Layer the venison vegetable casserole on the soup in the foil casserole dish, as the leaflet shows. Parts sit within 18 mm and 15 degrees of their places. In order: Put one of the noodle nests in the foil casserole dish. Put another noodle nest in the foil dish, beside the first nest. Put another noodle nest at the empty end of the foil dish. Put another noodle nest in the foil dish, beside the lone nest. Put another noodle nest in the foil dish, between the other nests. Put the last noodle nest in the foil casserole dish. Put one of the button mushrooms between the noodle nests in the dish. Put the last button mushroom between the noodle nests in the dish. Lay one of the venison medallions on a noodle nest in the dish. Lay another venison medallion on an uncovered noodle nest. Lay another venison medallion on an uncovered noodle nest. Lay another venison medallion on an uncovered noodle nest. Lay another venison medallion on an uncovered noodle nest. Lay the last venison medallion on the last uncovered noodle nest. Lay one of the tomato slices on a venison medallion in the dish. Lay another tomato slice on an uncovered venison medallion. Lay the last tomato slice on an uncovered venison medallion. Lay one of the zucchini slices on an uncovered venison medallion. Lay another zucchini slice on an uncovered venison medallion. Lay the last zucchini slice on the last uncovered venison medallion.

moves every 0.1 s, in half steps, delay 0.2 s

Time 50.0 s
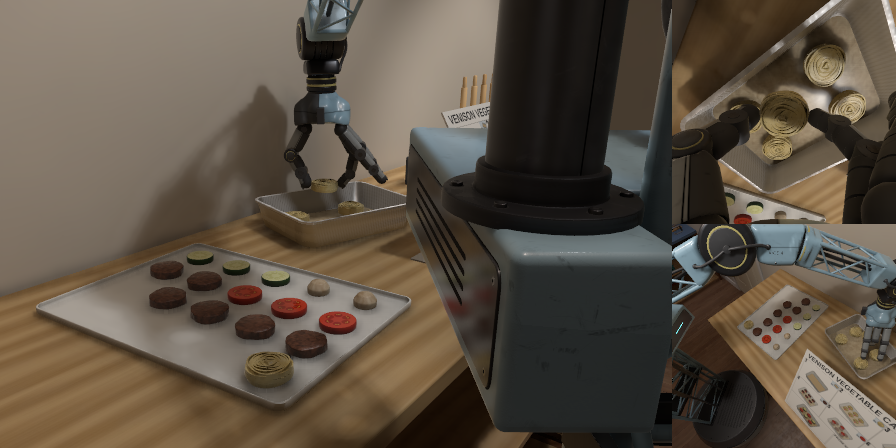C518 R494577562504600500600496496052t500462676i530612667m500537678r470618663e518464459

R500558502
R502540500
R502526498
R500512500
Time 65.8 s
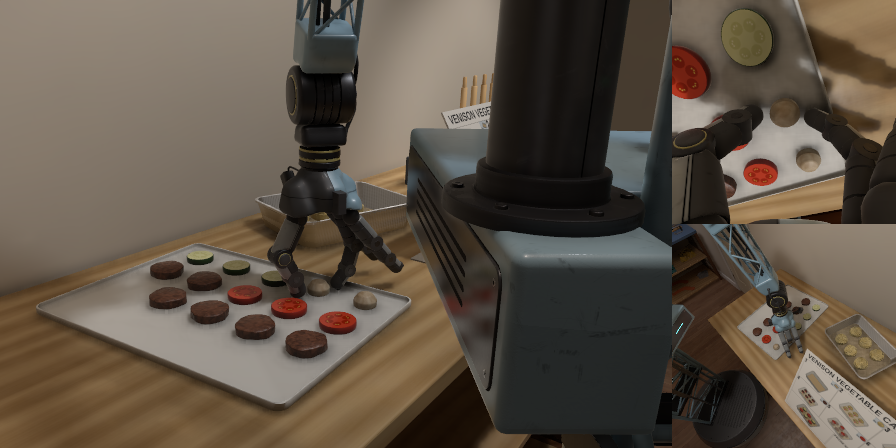C518 R494593468500600500586500551045t500465676i530623658m500533678r470623658e511417427

Rt500502500i500502498m500498500r500502498
Rt500506500m500495500
Rt500509500m500492500
Rt500512500i500502498m500490500r500502498
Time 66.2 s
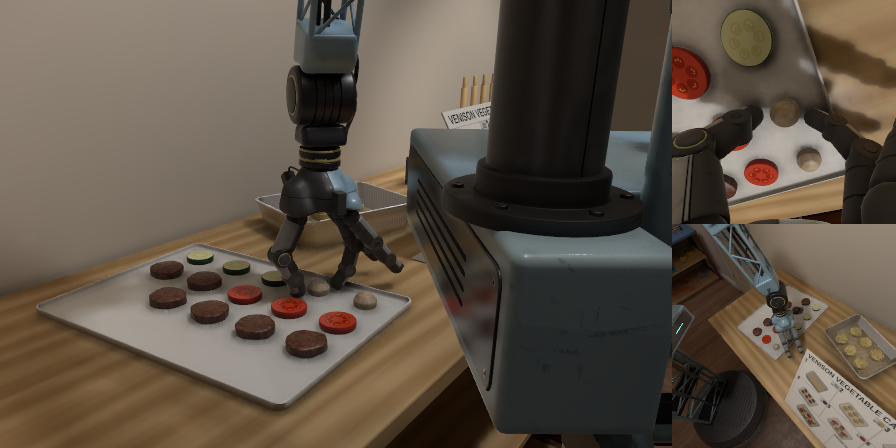C518 R494593468500600500586500551044t500465676i530623659m500532678r470623659e511417427

Rt500502499m500498499
Rt500503499i500499500m500496499r500499500
Ri500498502r500498502
Rt500504499i500498502m500495499r500498502
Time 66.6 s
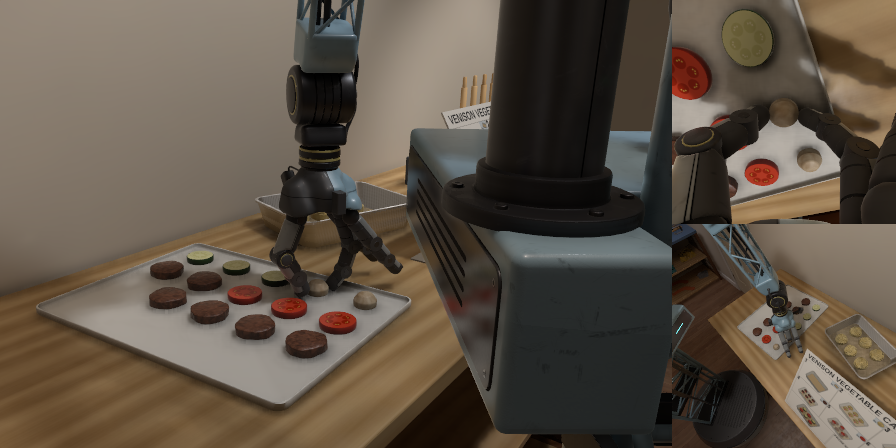C518 R494593468500600500586501551031t500472676i530622660m500526678r470622660e511417427

Ri500499500r500499501
Ri500499501
Ri500498501
Ri500496503r500499501
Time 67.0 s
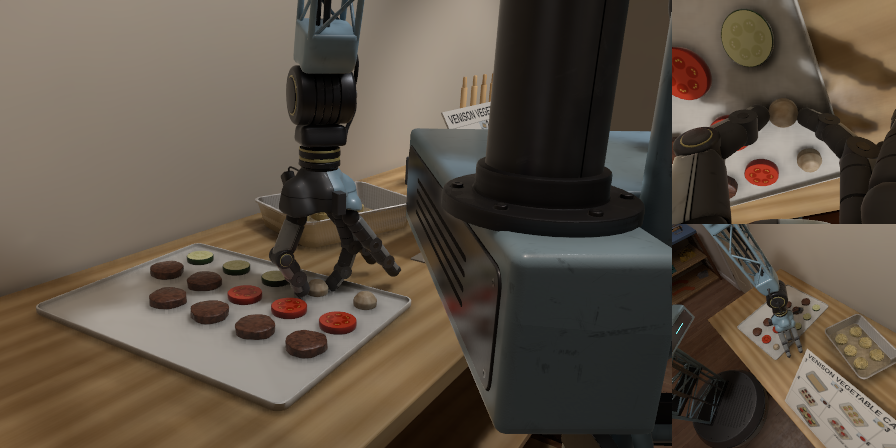C518 R494594468500600500586500551030t500472676i530617663m500525678r470618663e511417427

Ri500499501
R502498502
R502492502
R500482502
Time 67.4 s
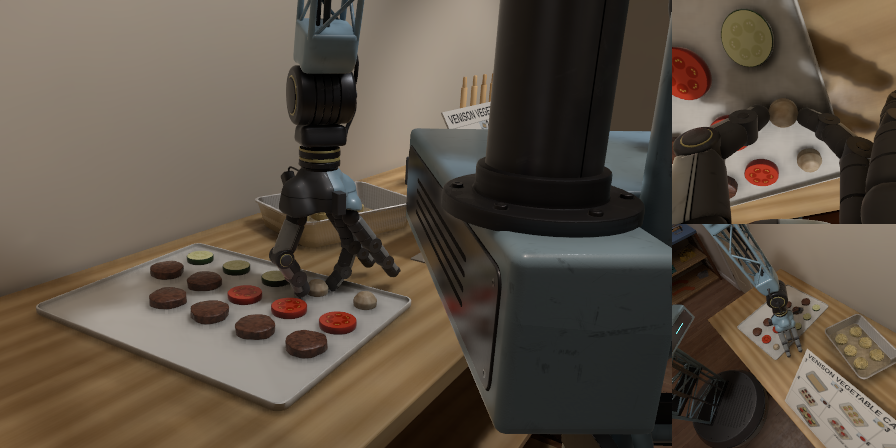C518 R494594468500600500586500551030t500472676i530612668m500525678r470617663e511417427

R499462515
R500446535502498498500
R501446567502496498500
R500454592502496498500e515500511
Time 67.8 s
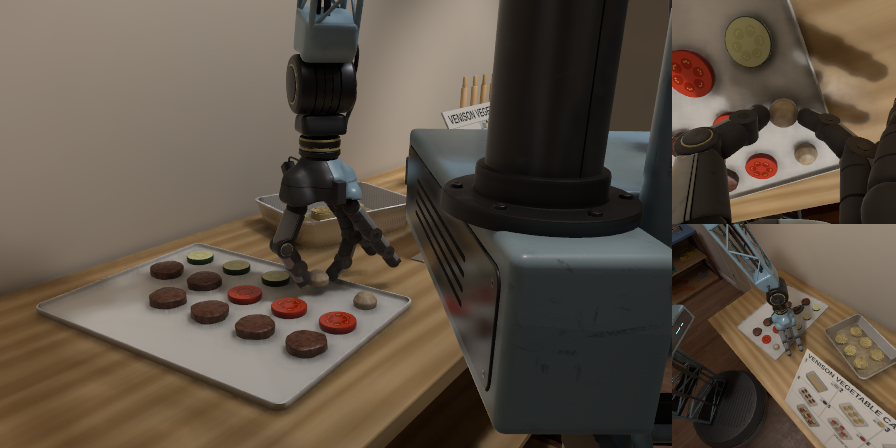C518 R494590469500600500586500551029t500472676i530617664m500525678r470617664e512415425

R503468612502496498500e512516528
R502476616501496496500e507526533
R499480615
R499482615503498497500
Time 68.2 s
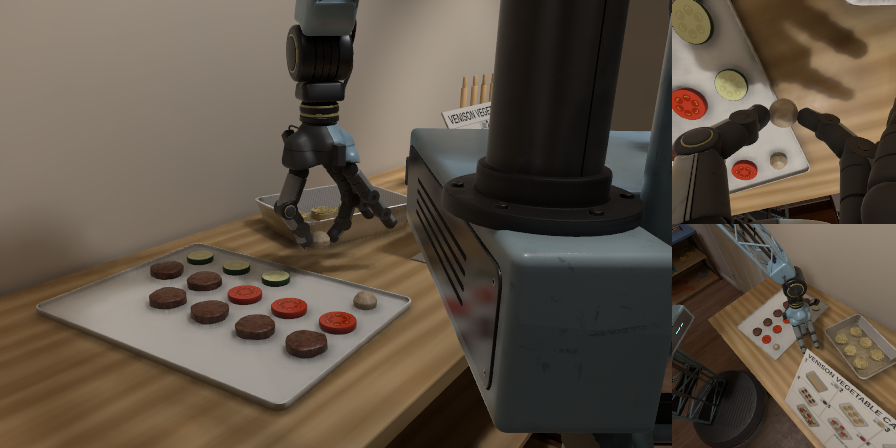C518 R494580489502600501585498553029t500472676i530617664m500525678r470617664e514414426

R504482616503496497500
R503482614503496497500
R502482616503496497500
R500482617
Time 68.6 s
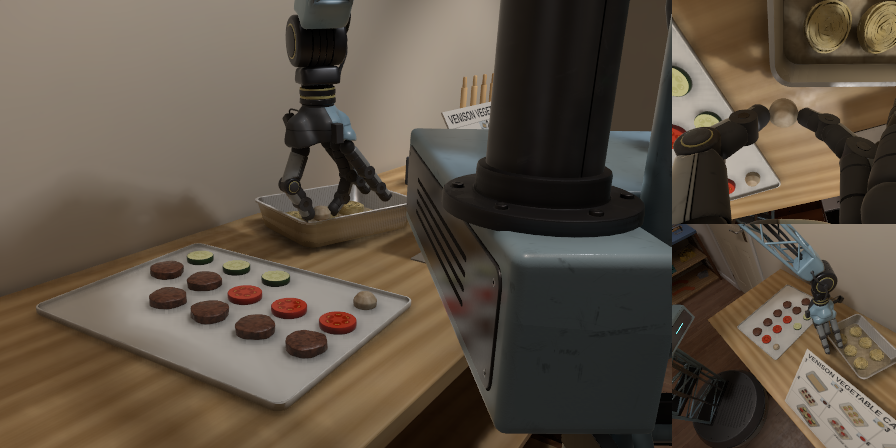C518 R494576510504600502584496555029t500472676i530617664m500525678r470617664e515422434

R499486615503496497500
R503494612
R500512592504496499500
R501526569504498499500
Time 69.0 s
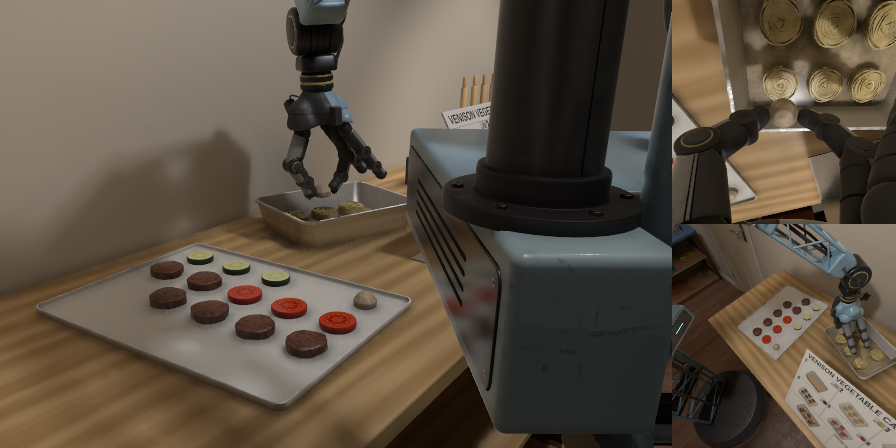C518 R494573536507600503582493557029t500472676i530617664m500525678r470617664e516433444

R500524535
R501510512
hold
hold
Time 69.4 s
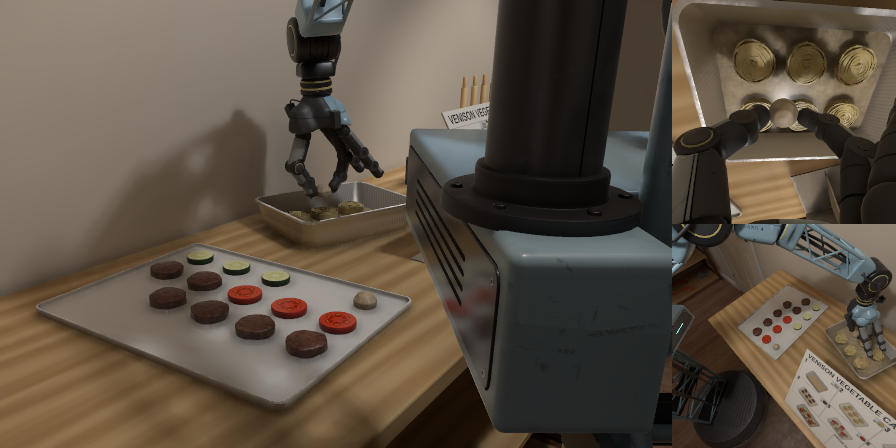C518 R494577549507600504581491558029t500472676i530617664m500525678r470617664e517446451

R500526498
R500554498
R500568498
R500558500
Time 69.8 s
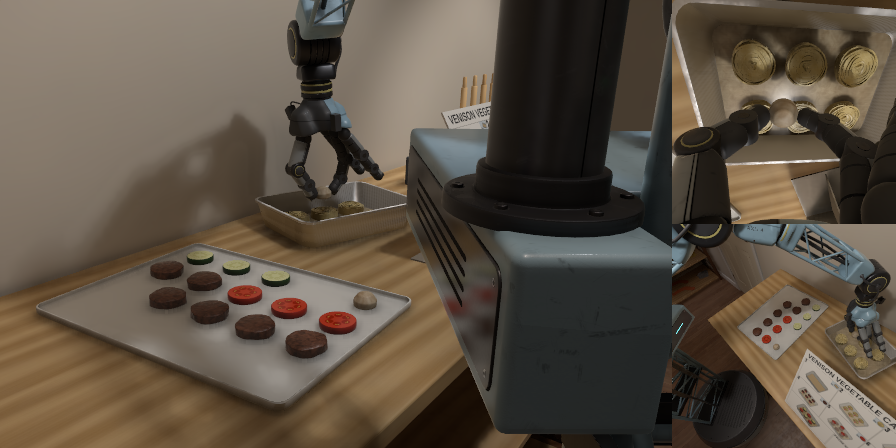C518 R494580548507600505581491558029t500472676i530617664m500525678r470617664e517446452

R500542500
R502528500
R500514500
hold
